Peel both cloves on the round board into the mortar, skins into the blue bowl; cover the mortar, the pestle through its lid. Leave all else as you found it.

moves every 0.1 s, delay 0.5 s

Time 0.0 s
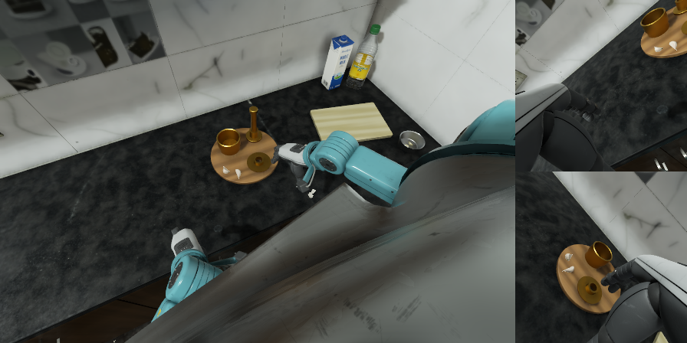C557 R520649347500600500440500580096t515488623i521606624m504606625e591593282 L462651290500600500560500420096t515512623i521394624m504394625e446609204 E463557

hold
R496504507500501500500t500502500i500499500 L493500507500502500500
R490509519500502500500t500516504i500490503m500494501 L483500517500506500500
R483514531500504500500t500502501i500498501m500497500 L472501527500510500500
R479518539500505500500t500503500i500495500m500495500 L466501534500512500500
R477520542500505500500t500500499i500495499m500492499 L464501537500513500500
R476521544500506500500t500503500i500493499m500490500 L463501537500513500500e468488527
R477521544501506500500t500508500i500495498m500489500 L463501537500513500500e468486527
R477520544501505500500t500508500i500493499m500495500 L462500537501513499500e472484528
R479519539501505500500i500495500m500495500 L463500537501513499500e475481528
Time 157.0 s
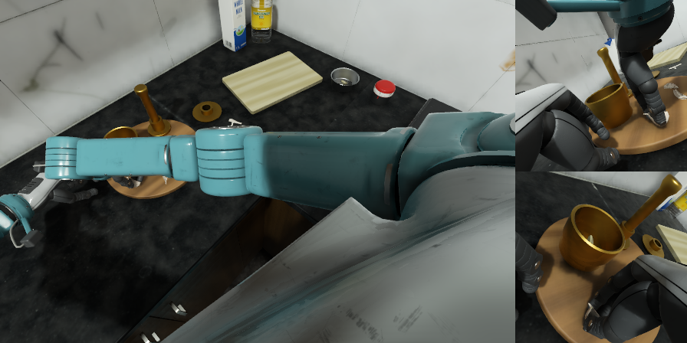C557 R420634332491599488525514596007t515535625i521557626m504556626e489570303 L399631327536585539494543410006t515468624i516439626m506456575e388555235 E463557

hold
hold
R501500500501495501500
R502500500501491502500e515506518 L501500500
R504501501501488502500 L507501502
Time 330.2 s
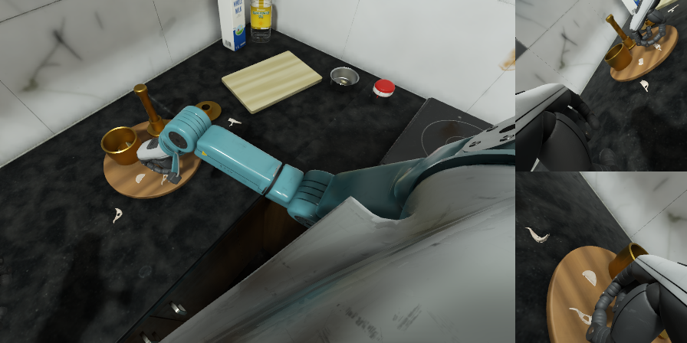C557 R438635338495600502405495532000t517538606i519550607m507544569e526600300 L395613264496598517518518403017t517476606i517430608m506456574e383547165 E463557

Rt500492502i498513501m500500502
Rt500488500i498518500m500499504
Rt500489500i498514500
Rt500494500m500500502
Rm500501502
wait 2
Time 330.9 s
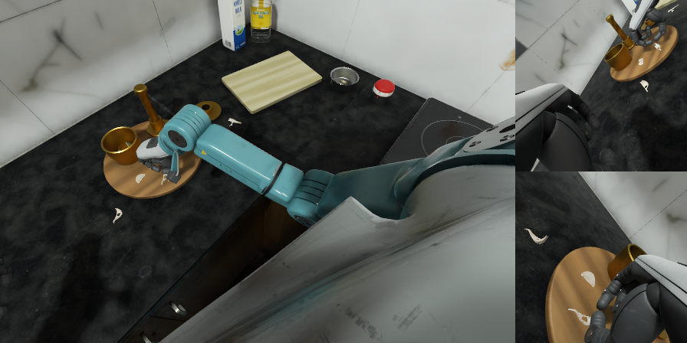C557 R438634338495600502405495532007t517531607i518562608m507543571e526600300 L395613264496598517518518403017t517476606i517430608m506456574e383547165 E463557

hold
R500501501500494499500
R500503503500489499500t500501499
R501504504500485499500i500499500
R501505504500484499500i500500501
R500506503499484499500t500503499i500497499m500500499e500489520
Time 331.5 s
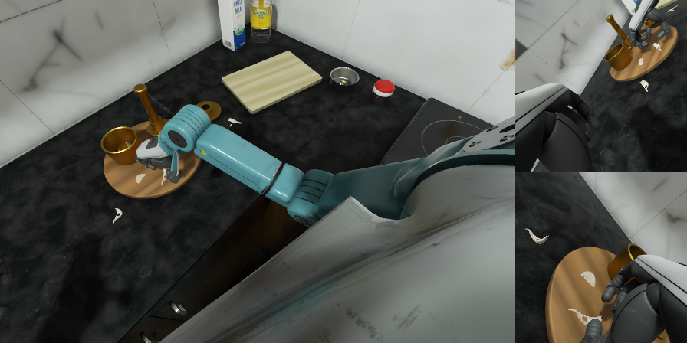C557 R438634338495600502405495532016t517525607i517569607m507544574e526600300 L395613264496598517518518403017t517476606i517430608m506456574e383547165 E463557

R500507504499485499500t500501500i500499500m499500500e501487522
R501510503500490499500e500491514
R501512502500495499500t500499501m500500501
R500508500500498500500
hold
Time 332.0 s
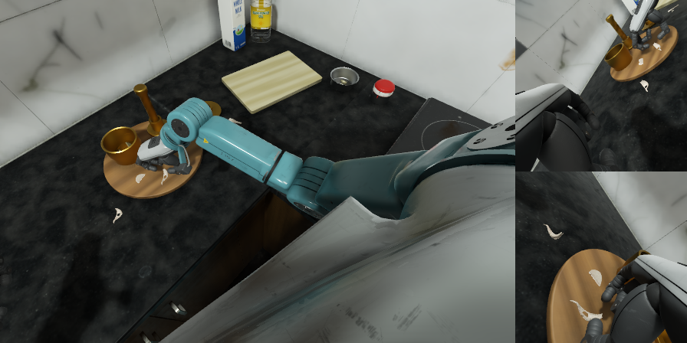C557 R438637340497600500400497507014t517526606i517568608m507544574e526596307 L395613264496598517518518403017t517476606i517430608m506456574e383547165 E463557

hold
hold
Rt500505500i500495500
hold
Ri501495500
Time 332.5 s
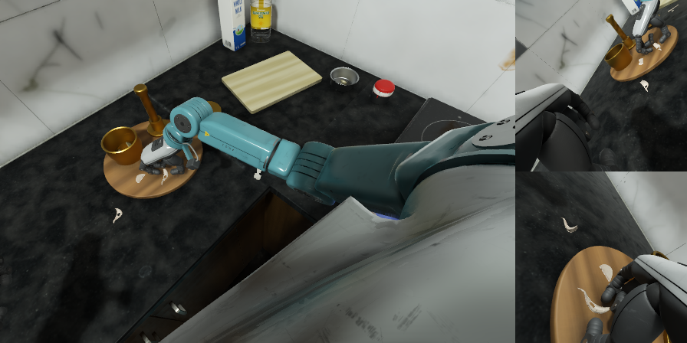C557 R438641340497600500400497497014t517526607i517567608m506544574e526593311 L395613264496598517518517403017t517476606i517430608m506456574e383547165 E463557

Rt500502500i501495500
Ri501495500
Rt500502500i500495500
Rt500503500i500495500
Rt500504500i500495500
Rt500504500i501495500
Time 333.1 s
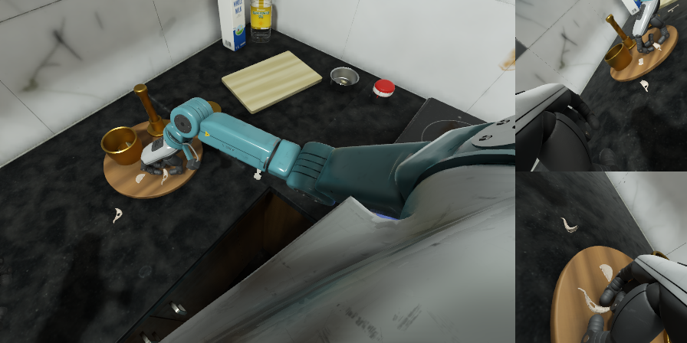C557 R438641340497600500400497497006t517531607i518561608m506544574e526593311 L395613264496598517518518403017t517476606i517430608m506456574e383547165 E463557

Ri500496500
Rt500503499i500497499
Rt500503499
Rt500504500
Rt500500499i500498499m500500499
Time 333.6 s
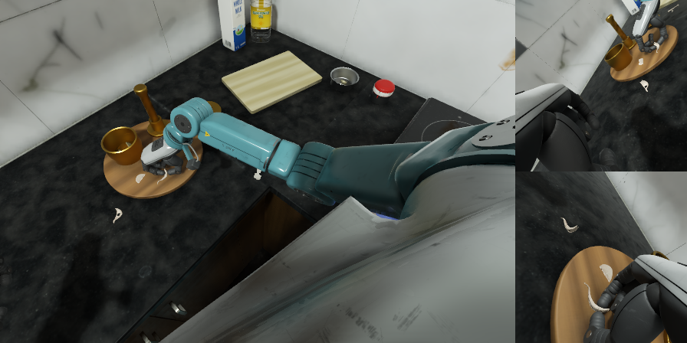C557 R438641340497600500400497497000t517536607i519554608m506544574e526593311 L395613264496598517518518403017t517476606i517430608m506456574e383547165 E463557

Rt500500499m500500497
Rt501501499i501496499
Ri501497499m500500497
Rm500500497
Rm500500497
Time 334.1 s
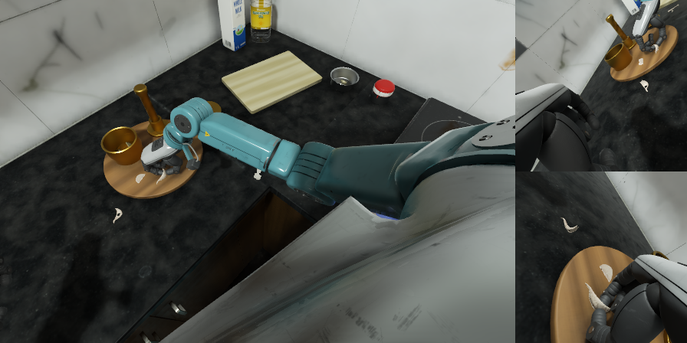C557 R438641340497600500400497497000t517539607i519552608m506544574e526593311 L395613264496598517518518403017t517476606i517430608m506456574e383547165 E463557

hold
R500498500
R500495500
R500492500
R500490500
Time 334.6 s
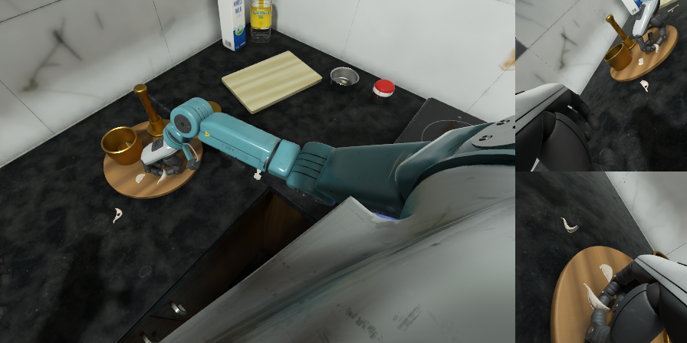C557 R438641340497600500400497497000t518538606i520550608m506544569e526593311 L395613264496598517518518403017t517476606i517430608m506456574e383547165 E463557

R500488500
R500487500
R500491500
hold
hold
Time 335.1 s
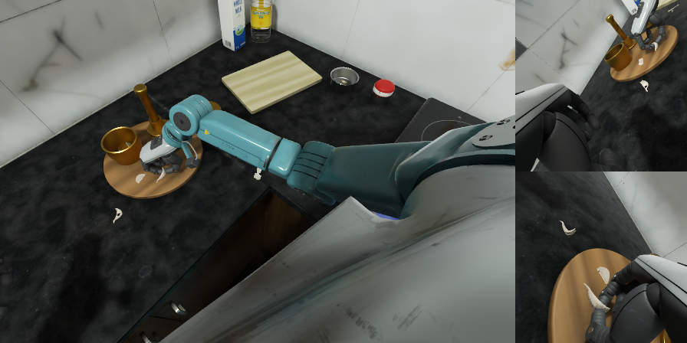C557 R438638340497600500400497497000t518538606i520550608m506544568e526593311 L395613264496598517518518403017t517476606i517430608m506456574e383547165 E463557

hold
R510494500
R521488501
R536483501
R546482502
R554487502499501499500
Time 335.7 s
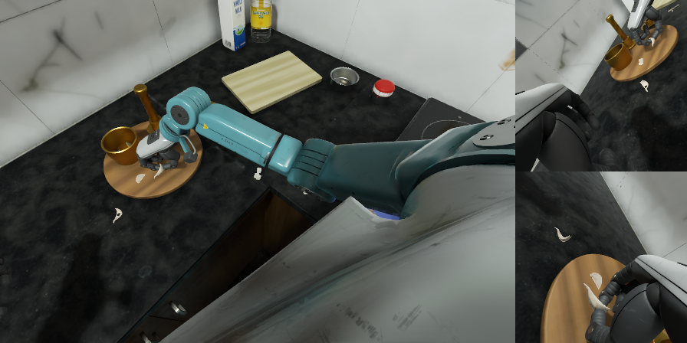C557 R438634340497600500400497497000t518538606i520550608m506544568e526593312 L395613264496598517518518403017t517476606i517430608m506456574e383547165 E463557

R557493502499502499500
R558497502
R558498502499501499500
R558498502499502499500
R558499502
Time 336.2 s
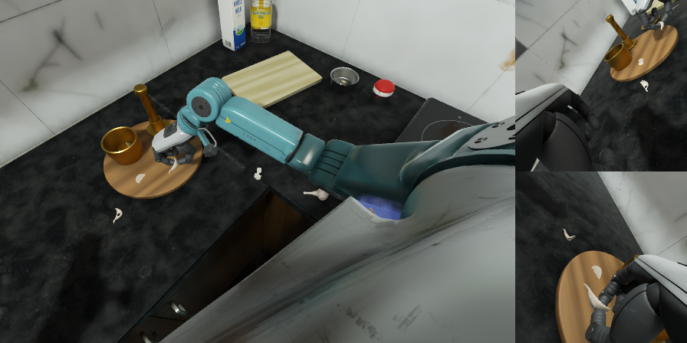C557 R454627341497600501400497497000t518538606i520550608m506544568e544595313 L395613264496598517518518403017t517476606i517430608m506456574e383547165 E463557

R558499501500502499500
R557499500
R557499496499501498500
R557499492499502498500
R556499487
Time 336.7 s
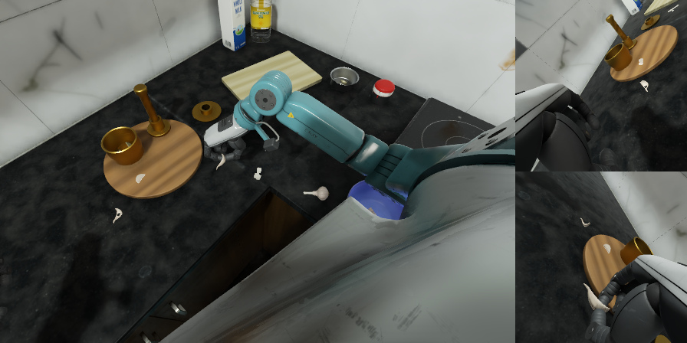C557 R484625342498600500400498501000t518538606i520550608m506544568e571593308 L395613264496598517518518403017t517476606i517430608m506456574e383547165 E463557

R555499482500501499500
R553500478500501499500
R552501474
R550501471499501498500
R549501469
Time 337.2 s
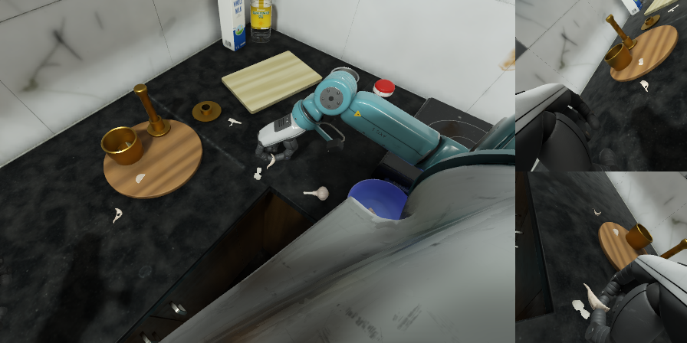C557 R514624340500600500400500504000t518538606i520550608m506544568e597583297 L395613264496598517518518403017t517476606i517430608m506456574e383547165 E463557

R549501468499502498500
R549502468e500492441
R544505471500501498500e489503445
R536511476e482510455
R524519484e484510473
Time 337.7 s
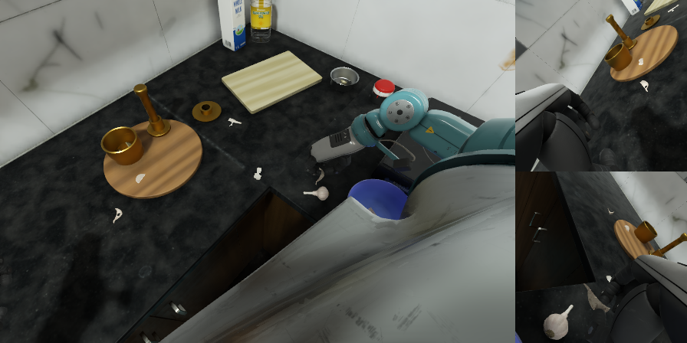C557 R539624329501600500400501505000t518538606i520550608m506544568e609575277 L395613264496598517518518403017t517476606i517430608m506456574e383547165 E463557

R512526491
R505529496
R502526499i500499499
R500515500t500501500
R500505499t500499500i500501500
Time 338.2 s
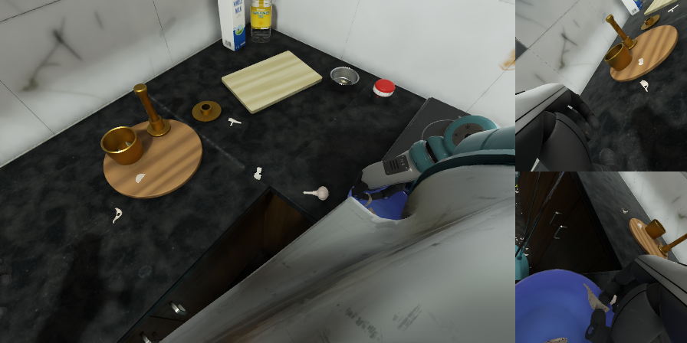C557 R563626314503600500400503507000t518538606i520550608m506544568e607573249 L395613264496598517518518403017t517476606i517430608m506456574e383547165 E463557

R500501500t500498500
Rt500498500i500502501
Rt500497500i500503500
Rt500494500i499507500m500500501
Rt499490500i498513500m500500503
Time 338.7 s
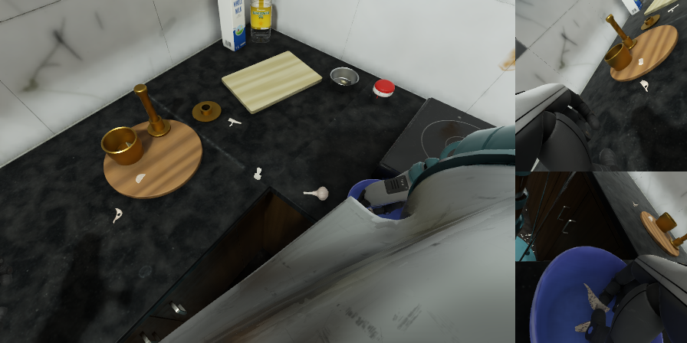C557 R566638311503600500400503507000t518538606i520551608m506544568e603577246 L395613264496598517518517403017t517476606i517430608m506456574e383547165 E463557

Rt499493500i498511500m500500504
Rt500498500m500500504
hold
hold
R499488500m500500501
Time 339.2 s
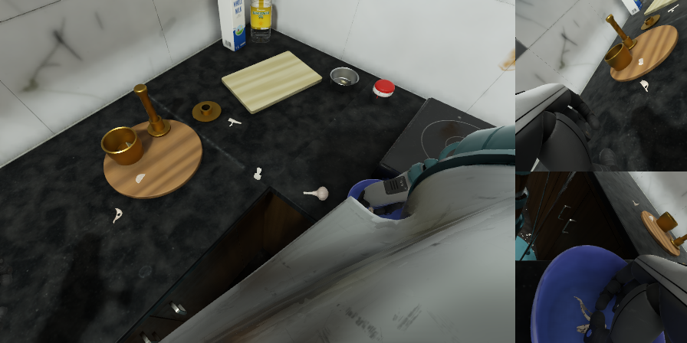C557 R566638311503600500400504507001t518534606i520555608m506544569e603577246 L395613264496598517518518403017t517476606i517430608m506456574e383547165 E463557

R497477502
R489470507
R479471513t500499500i500501500
R467480522500500501500
R458492528t500498500i500501500
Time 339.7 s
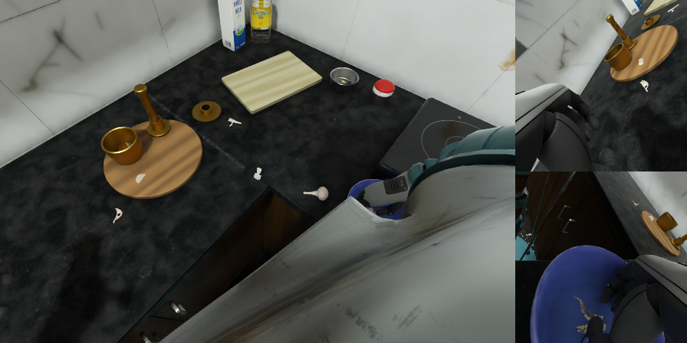C557 R566638311503600500400503507011t518528606i518566608m506543574e604577246 L395613264496598517518518403017t517476606i517430608m506456574e383547165 E463557

R453497531500501501500
R452498531500501501500t499498500i499502499
R452499530500500502500
R452499529
R450499527t500499500i500501500
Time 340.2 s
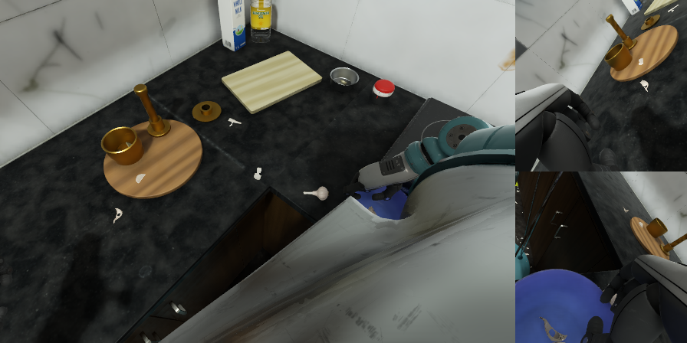C557 R558626317503600500400503507012t518528606i518567608m506543574e606577253 L395613264496598517518518403017t517476606i517430608m506456574e383547165 E463557

R448499523501501501500t500499500
R447499518501502501500
R445499514
R444500509500502502500
R443501505500502502500
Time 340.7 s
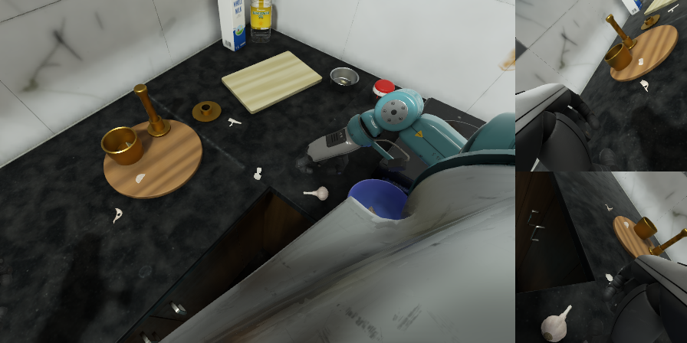C557 R533625332502600499400502507015t517526606i517569607m506543574e600586280 L395613264496598517518517403017t517476606i517430608m506456574e383547165 E463557

R442501500501502501500
R442501498501502501500
R443501497500503501500
R444501496500503500500
R443501496501503500500
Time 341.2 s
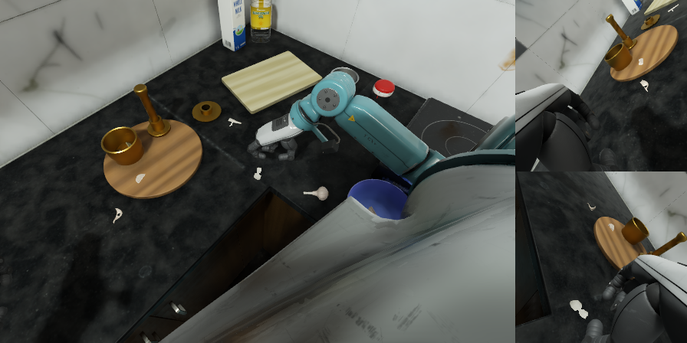C557 R505625342501600499400501510016t517525606i517569607m506543574e582593299 L395613264496598517518517403017t517476606i517430608m506456574e383547165 E463557

R443500496501502501500
R443500497500502501500
R444501497500503501500
R445503497
R447505496501502501500
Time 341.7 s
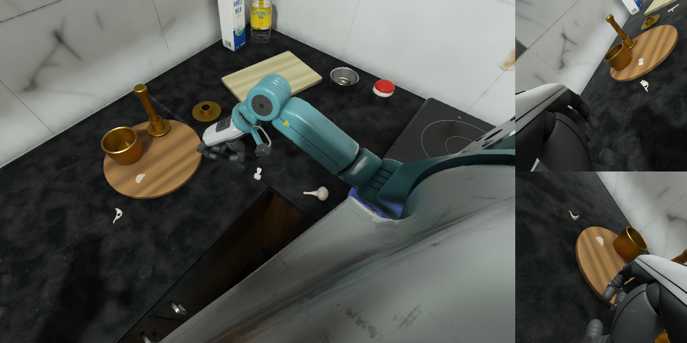C557 R472625341501600499401501515016t517525606i517569607m506543574e551599306 L395613264496598517518517403017t517476606i517430608m506456574e383547165 E463557

R451508497
R455510497
R463510498
R472508498e478487503
R484505500e490491505
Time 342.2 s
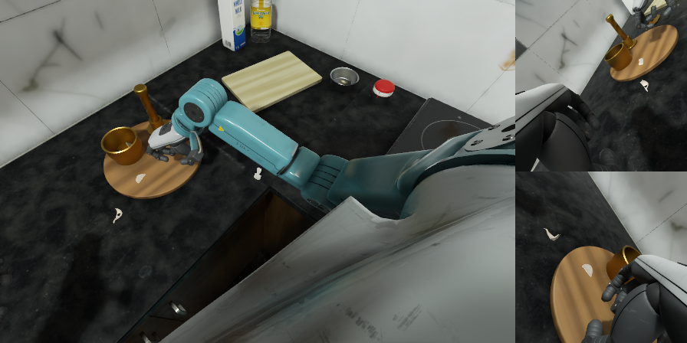C557 R443626339500600499402500519016t517525606i517569607m506543574e526596306 L395613264496598517518517403017t517476606i517430608m506456574e383547165 E463557

hold
hold
R501500500500500500500
hold
R500506498500502500500t500502500i500499500
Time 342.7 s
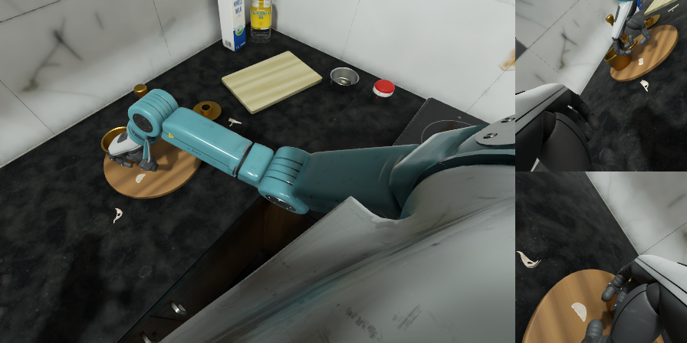C557 R423631338500600500402500519016t517525606i517569607m506543574e512589307 L395613264496598517518517403017t517476606i517430608m506456574e383547165 E463557

R498515495500505502500t501506498i501494498m500500498e505506496
R498520494501506502500t500502500i500498500m499500500e505507495
R499520497501504501500t501506498i501495498m500500498
R500515498500502501500t500498501i500502501m500500501
hold
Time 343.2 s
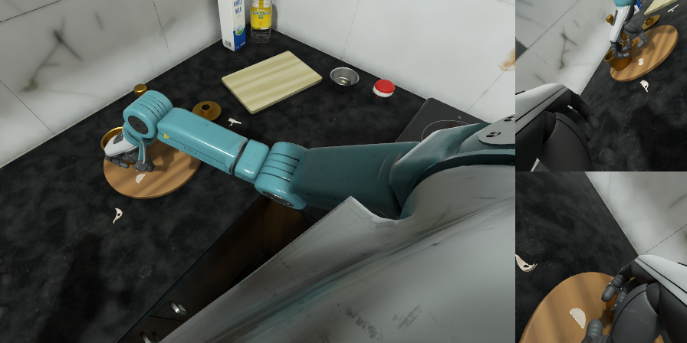C557 R422631338500600500402500520016t517525606i517569607m506543574e512589307 L395613264496598517518518403017t517476606i517430608m506456574e383547165 E463557

R500502500
hold
hold
hold
R499502500
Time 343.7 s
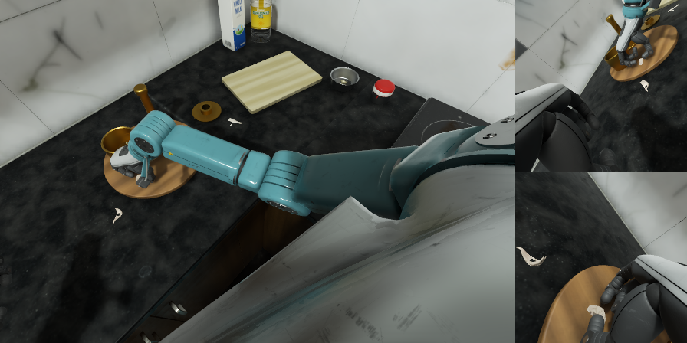C557 R422639336498600500404498527010t518529606i518566607m506543573e513591305 L395613264496598517518518403017t517476606i517430608m506456574e383547165 E463557

R499504500
R499506500
R500505499
R500500500
hold
hold
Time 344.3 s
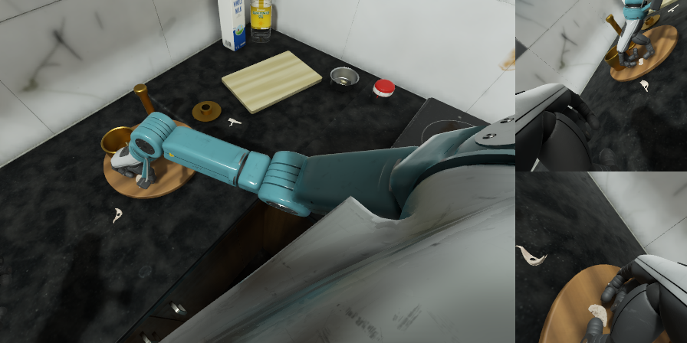C557 R421640336498600500404498527014t517527606i518567607m506543574e513591304 L395613264496598517518518403017t517476606i517430608m506456574e383547165 E463557

hold
Rt500499500
hold
Rt500500501
Rt500505500i500495500
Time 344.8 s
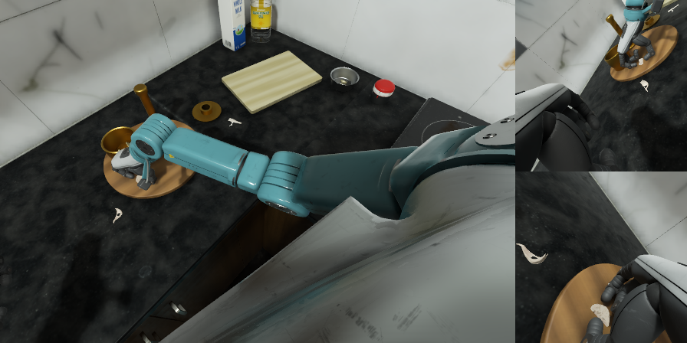C557 R421641336498600500404498527014t517527606i518567607m506543574e512591304 L395613264496598517518517403017t517476606i517430608m506456574e383547165 E463557

hold
Ri500495500
Rt500502500i500495500
Ri500495500
Rt500502500i500495500
Rt500503500i500495500
Rt500504500i500495500
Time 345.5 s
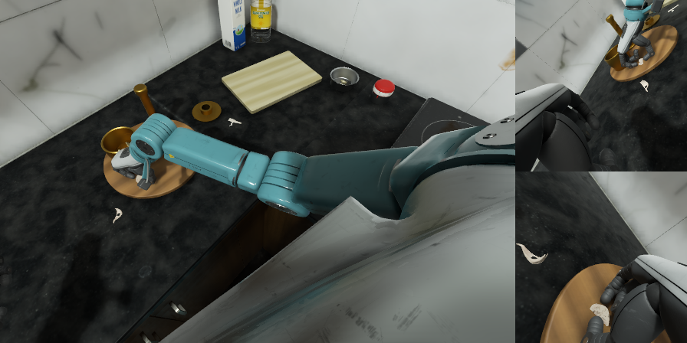C557 R421641336498600500404498527009t517529606i518564607m506543574e512591304 L395613264496598517518518403017t517476606i517430608m506456574e383547165 E463557

R500501500t500498500i500495500
Ri500495500
Rt500501499i500499499m500500499
Rt501503499m500500497
Rt501504499i500500499
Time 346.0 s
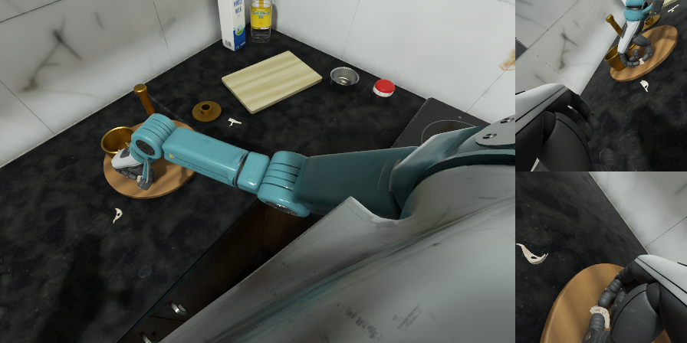C557 R421641336498600500404498527002t517533606i519556608m506543574e513591304 L395613264496598517518518403017t517476606i517430608m506456574e383547165 E463557

Rm500500497
Rt500501500m500500497
Ri500499500
R500501500
hold
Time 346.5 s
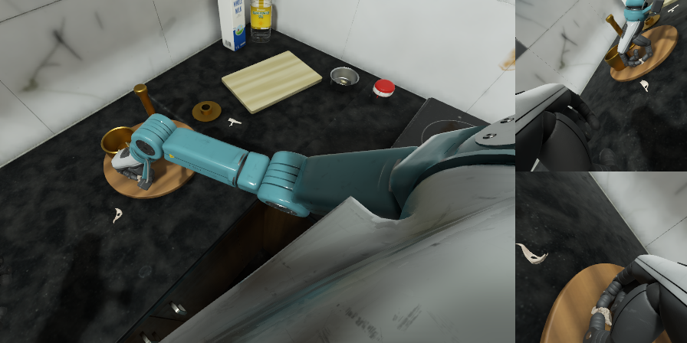C557 R421641336498600500404498527000t518534606i519553607m506543572e512591304 L395613264496598517518518403017t517476606i517430608m506456574e383547165 E463557

hold
R500498500
R500496500
R500493500t499501500i500498499
R500490500t500502500i500499500
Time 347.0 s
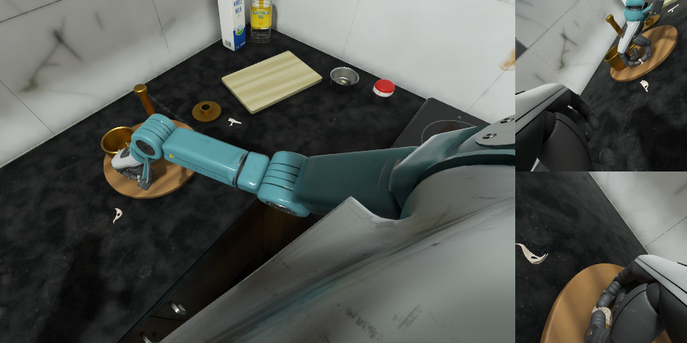C557 R421641336498600500404497527000t518535605i519553607m506543569e512591304 L395613264496598517518518403017t517476606i517430608m506456574e383547165 E463557

R500487500
R500487500i500499500
R500491500t500502499
Ri500498499
hold
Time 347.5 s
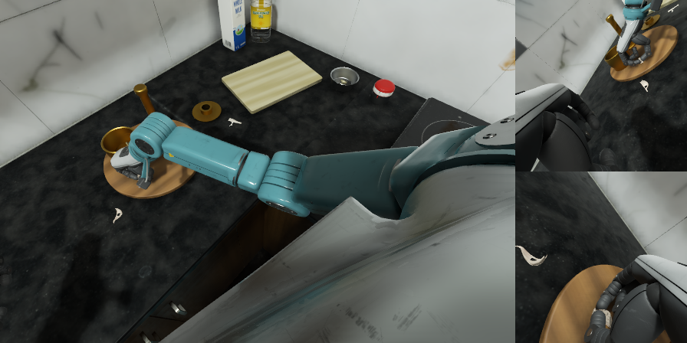C557 R421640336498600500404498527000t518535606i519552607m506543569e513591304 L395613264496598517518518403017t517476606i517430608m506456574e383547165 E463557

hold
R509494501
R520488501
R533483503500499500500
R543481503
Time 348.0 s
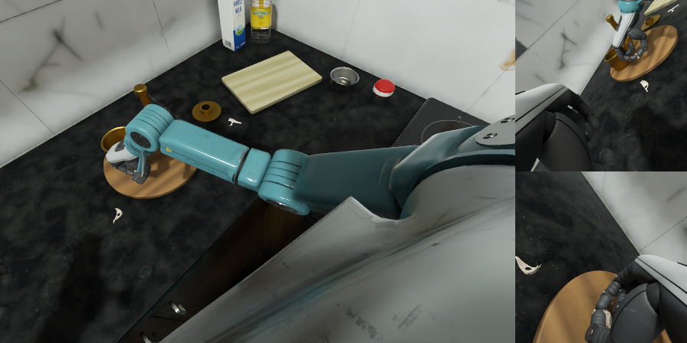C557 R421635336498600501404498527000t518537606i519552607m506543569e513591305 L395613264496598517518518403017t517476606i517430608m506456574e383547165 E463557

R550485504500497499500
R554492504499496499500
R556497505499496499500
R556499505499496499500
R556499504500495499500
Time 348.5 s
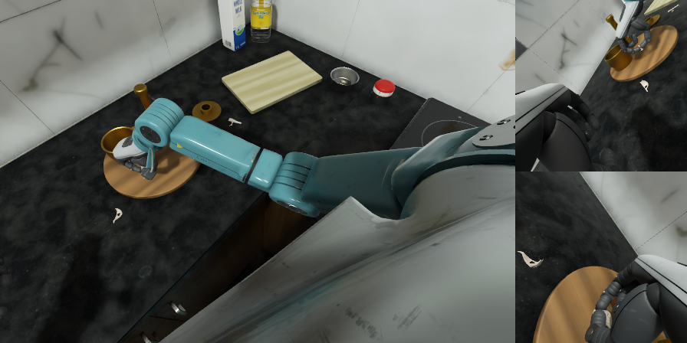C557 R431629337497600501403497526000t518537606i519552607m506543569e524595306 L395613264496598517518518403017t517476606i517430608m506456574e383547165 E463557

R556499504500495499500
R556499505499495499500
R556499505499496499500
R555499505499496499500
R555499504500496499500
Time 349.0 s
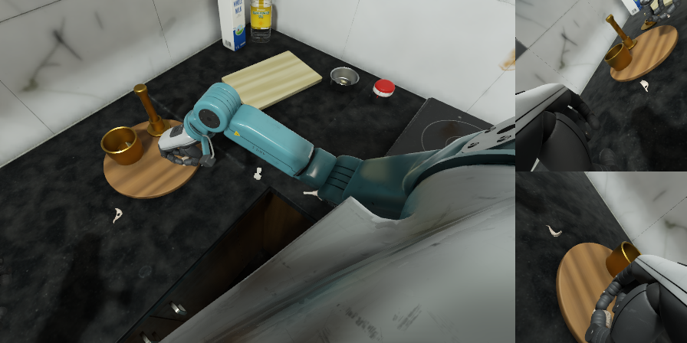C557 R459626339498600501402498520000t517537606i519552607m506543569e549599307 L395613264496598517518518403017t517476606i517430608m506456574e383547165 E463557

R555499502500496499500
R555499500499496499500
R555500496499497499500
R555500492500497499500
R554500487
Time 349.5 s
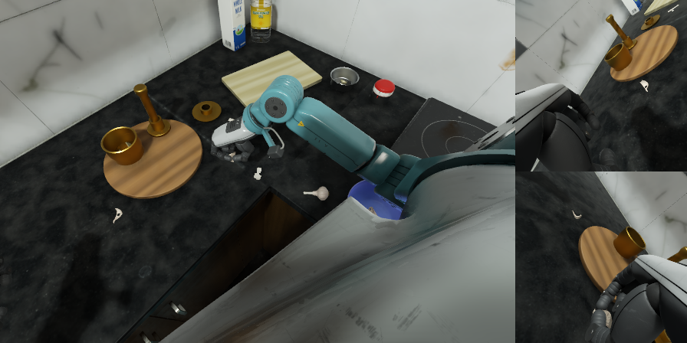C557 R488625341499600500401499512000t517537606i519552607m506543568e574594305 L395613264496598517518518403017t517476606i517430608m506456574e383547165 E463557

R552500483499499499500e533483464
R551500479499500498500e527486459
R550501476
R549501473
R548501471499501498500
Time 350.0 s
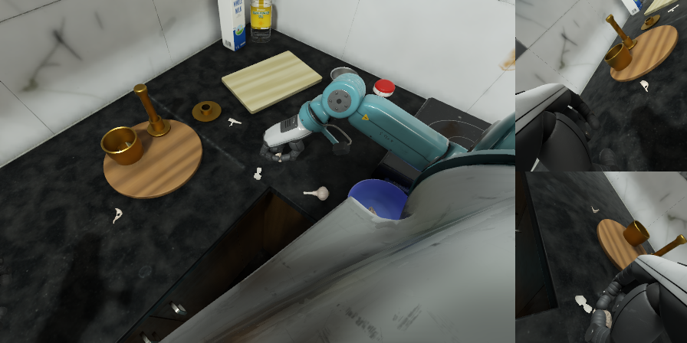C557 R515624340499600500400499506000t517537606i519552607m506543568e594586297 L395613264496598517518518403017t517476606i517430608m506456574e383547165 E463557

R547501470
R546502471500501498500
R541506475e494496455
R533512480499501499500e489503465
R521520487e490506479
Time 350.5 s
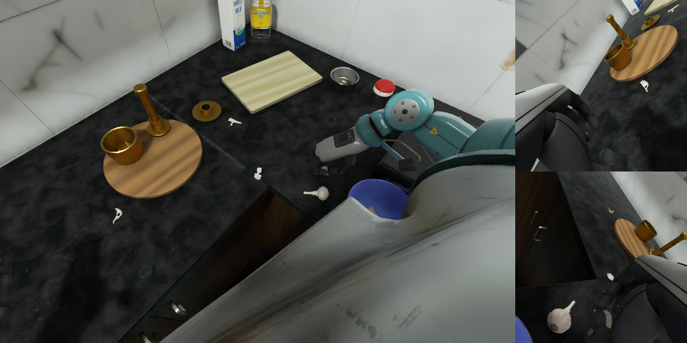C557 R541624329501600500400500505000t517537606i519552607m506543568e608577274 L395613264496598517518518403017t517476606i517430608m506456574e383547165 E463557

R511526493
R504527497500500499500
R502524499i500499500
R501514500t500501500
R500505500t500499500i500501500
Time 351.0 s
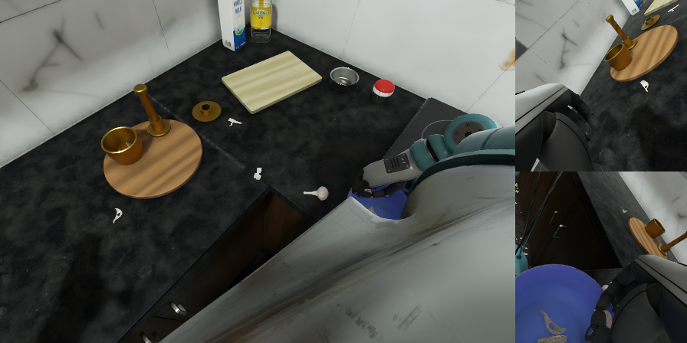C557 R564627315503600500400503507000t517537606i519552607m506543568e607574249 L395613264496598517518518403017t517476606i517430608m506456574e383547165 E463557

Rt500498500
Rt500497500i500502500
R500500500t500497500i499503500
Rt500494501i499510500m500500502
Rt500493500i499512500
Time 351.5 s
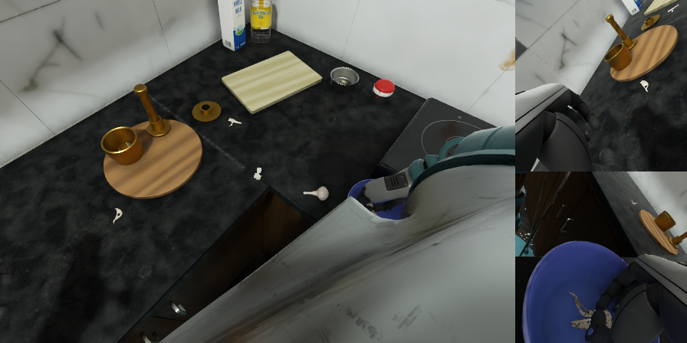C557 R567638313503600500400503507000t517536606i519552607m506543568e605576248 L395613264496598517518518403017t517476606i517430608m506456574e383547165 E463557

Rt500496500i499509500m500500502
Rm500500504
hold
hold
R499489500
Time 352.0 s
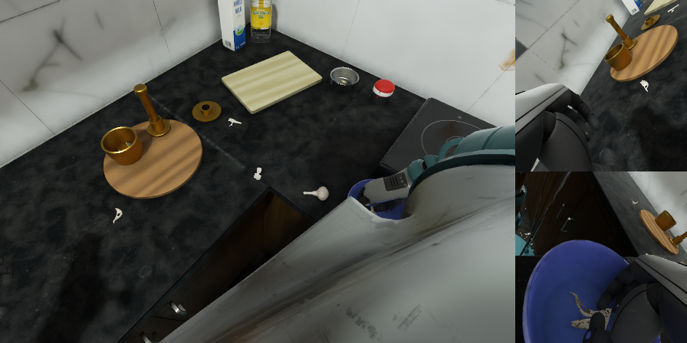C557 R567638313503600500400503507005t517531606i518559607m506543570e605576248 L395613264496598517518518403017t517476606i517430608m506456574e383547165 E463557

R497477502
R489470506
R480470513t500499500i500501500
R467480520500500501500
R457492526
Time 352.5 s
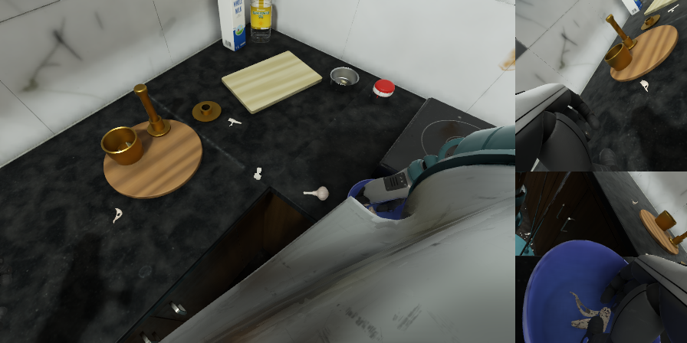C557 R566638313503600500400503507011t517528606i518565607m506543574e605576248 L395613264496598517518518403017t517476606i517430608m506456574e383547165 E463557

R452498529500500501500
R452498530500500501500t500499500i500501500
R452498529500500502500
R450498527
R449499523
